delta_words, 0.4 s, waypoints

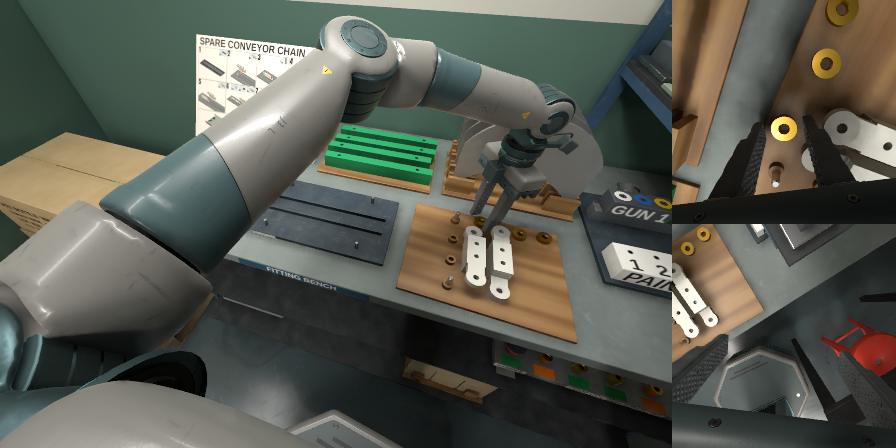R 411 201 127, 12 99 2, 52 -4 -85, 128. L 341 486 459, 0 100 0, 20 0 -98, 44. Base. Head 26 48. Camera 512, 0 74 67, 100 0 0

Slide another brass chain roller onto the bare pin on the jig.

R right 0 L down 4 tipaway 0 close 40 B500500500
